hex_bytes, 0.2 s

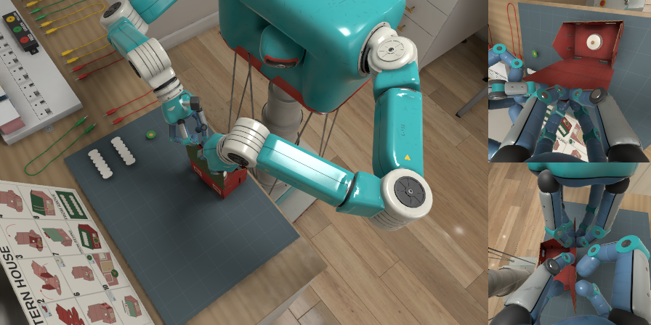R -63 796 471, 50 71 -49, -86 49 -16, 6, tips 0 0 124, 19 0 91, 0 19 91, -19 0 91. L -43 808 438, -33 88 33, 94 33 8, 0, tips 0 7 122, 7 0 122, 0 -6 123, -6 0 123. Base. Camera 1017, 3 88 47, 100 -4 0

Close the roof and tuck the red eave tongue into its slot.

7F282C829800800800F2A800800800800800800800800800800800800800800800800800800FFF800800800800800800800800800800800800800800800
